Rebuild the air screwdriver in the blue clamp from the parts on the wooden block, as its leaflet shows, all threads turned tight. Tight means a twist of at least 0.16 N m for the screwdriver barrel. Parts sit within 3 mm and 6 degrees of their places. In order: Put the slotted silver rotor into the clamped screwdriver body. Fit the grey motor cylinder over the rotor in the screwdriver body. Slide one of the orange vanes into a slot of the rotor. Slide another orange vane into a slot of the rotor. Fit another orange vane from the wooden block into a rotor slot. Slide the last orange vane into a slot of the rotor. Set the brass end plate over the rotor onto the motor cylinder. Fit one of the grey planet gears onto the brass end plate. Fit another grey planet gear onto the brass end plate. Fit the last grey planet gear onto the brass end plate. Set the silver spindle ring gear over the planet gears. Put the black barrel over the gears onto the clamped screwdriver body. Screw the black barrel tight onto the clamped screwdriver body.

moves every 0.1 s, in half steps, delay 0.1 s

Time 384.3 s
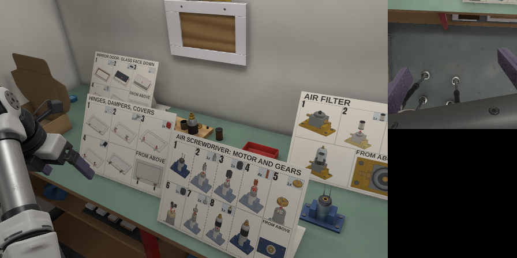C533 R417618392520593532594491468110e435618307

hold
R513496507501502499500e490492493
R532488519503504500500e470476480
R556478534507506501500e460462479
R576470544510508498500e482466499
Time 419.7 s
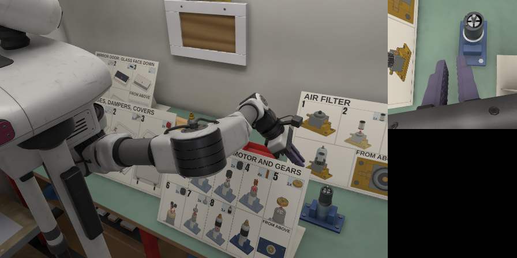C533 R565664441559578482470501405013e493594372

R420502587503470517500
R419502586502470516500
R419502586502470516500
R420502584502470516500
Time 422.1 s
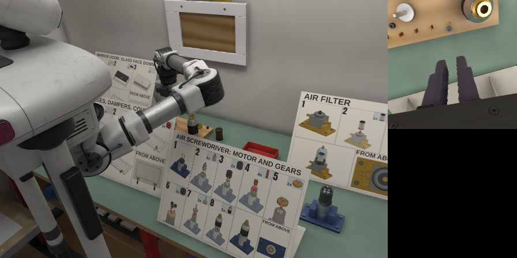C533 R462668544501600501582500442013e497604461

R434540570
R444566560500500500500
R453582552
R459584546
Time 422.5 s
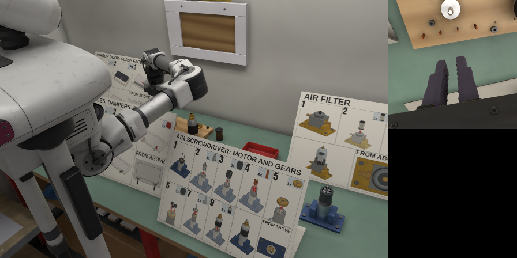C533 R448676559500600500583500444013e486610478

R466570536
R475550526
R488526513
R496510504
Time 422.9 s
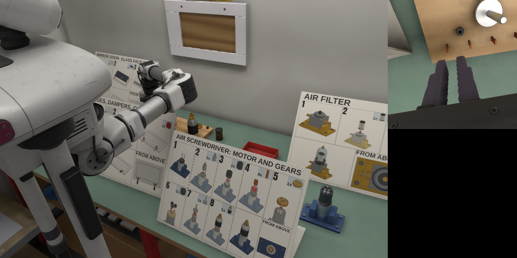C533 R441690567500600499583500444013e479618486

hold
hold
hold
Re494472503
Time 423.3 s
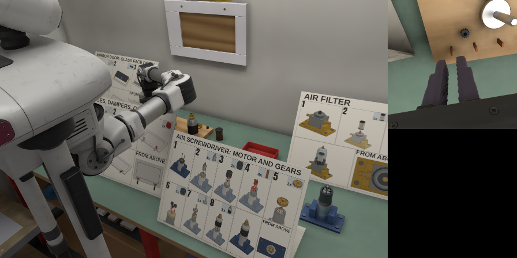C533 R440692568500600500583500444013e478619487

Re486442506
Re476422508
Re469424509
Re466434509
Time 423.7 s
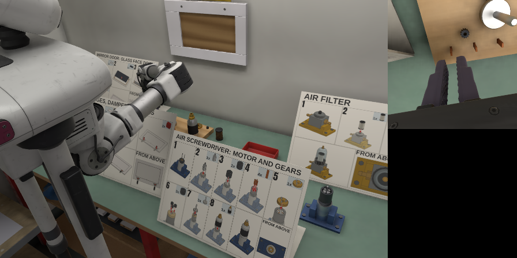C533 R440692568500600500583500444013e475609488

R503500500e462436508
Re458440510
R500498500500502500500e454446511
R500498500e452452510
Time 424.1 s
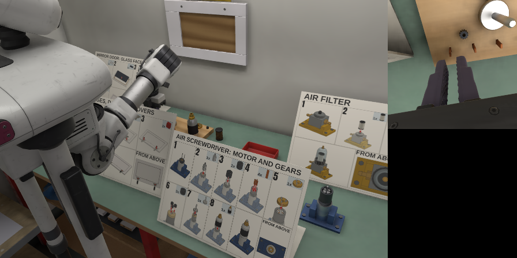C533 R440692568500600500583500444013e467595490

Re449456510
Re451462508
hold
hold
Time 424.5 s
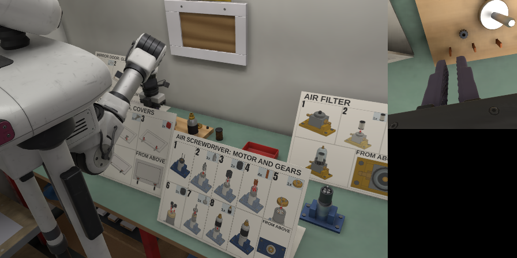C533 R440691568500600500583500444013e457586492

hold
R500512500500502500500
R497522500501506499500
R497526500501506499500e504518507
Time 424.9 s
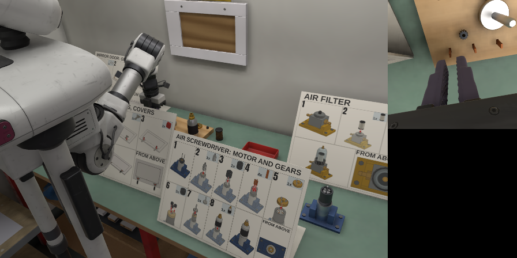C533 R440693568500600500582500443013e456586492

R499522501500506500500e510520504
R500516500e511518503
R500508500e508510500
R500504500e507506498
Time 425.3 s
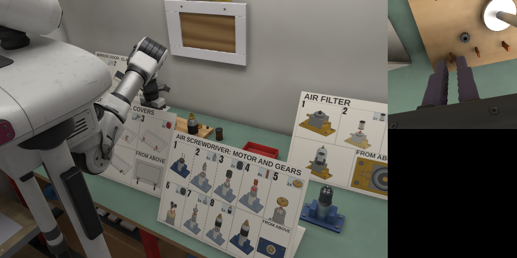C533 R440697568500600500580500440013e457589493

hold
hold
R500500500500500500487
hold
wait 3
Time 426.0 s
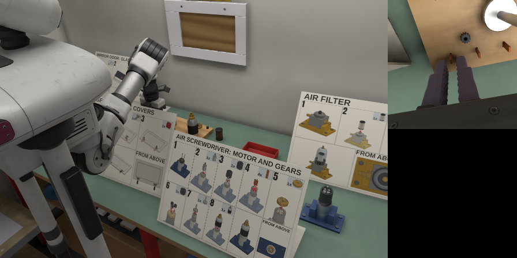C533 R440697568500600500580500440013e458590493

hold
hold
hold
R500478500e510494493
R503454497e522486482
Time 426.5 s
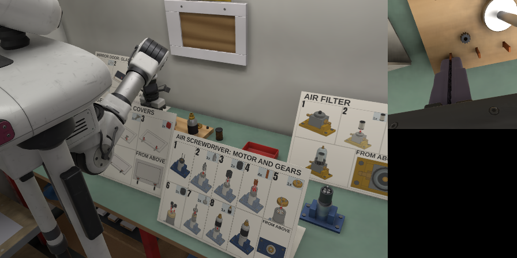C533 R440697568500600500580500440002e458590493

R514430485e540476466
R525418471e557474452
R538410459500498500500e569474436
R547414448e574480427
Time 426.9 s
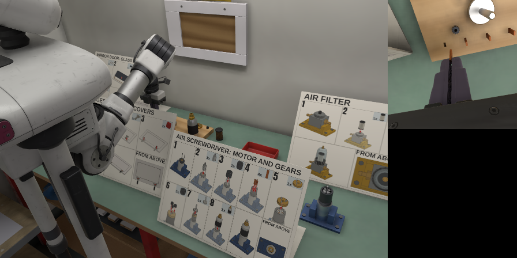C533 R442684565500600501580500440002e466586487

R552418442499498501500e576488423
R555422439e574498422
R562432435497498500500e574510419
R567446429e574524416
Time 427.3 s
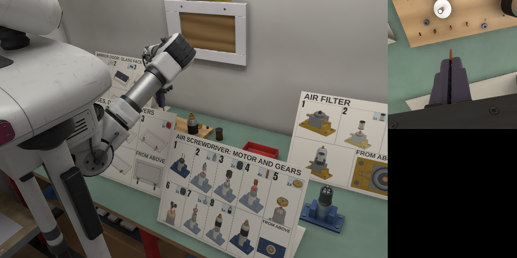C533 R453667553500600501581501441002e482583471

R571464422499498501500e575540412
R574482419499498501500e571550407
R577492416e555536407
R577500416e538514404
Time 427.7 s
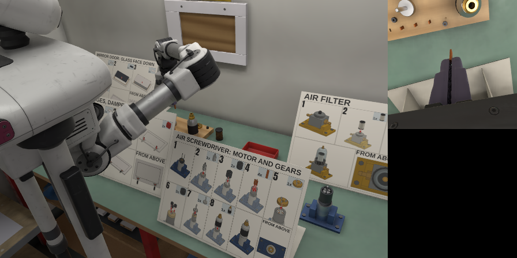C533 R468658538500600501581500442002e497589452

R577502416499498499500e527502404
R577502416
R577504416499498501500
R577506416
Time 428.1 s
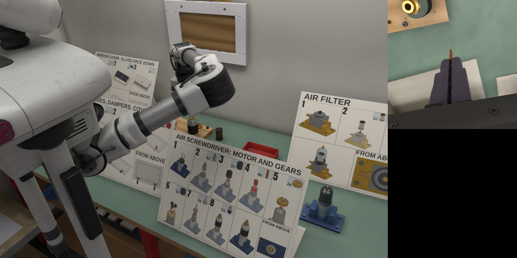C533 R484658520501600501582500443002e504591432

R578506417500498500500
R577506419
R576506417
R577506416
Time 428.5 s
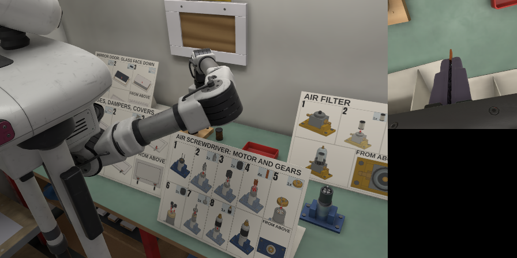C533 R501659503501600501583500444002e505593412

R577506416500498500500
R578506417
R577506419
R578506417499498499500
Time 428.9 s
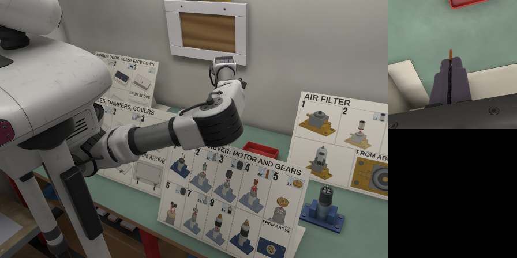C533 R517660485501600501583500445002e503595395

R577506416
R578504417
R577504419500498500500
R577506419
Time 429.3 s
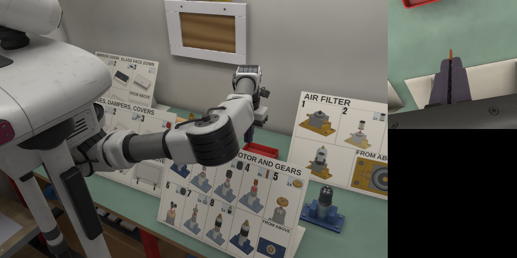C533 R533661467501600501584500446002e500597383

R578506417
R578506417
R577506416499498499500
R576506417
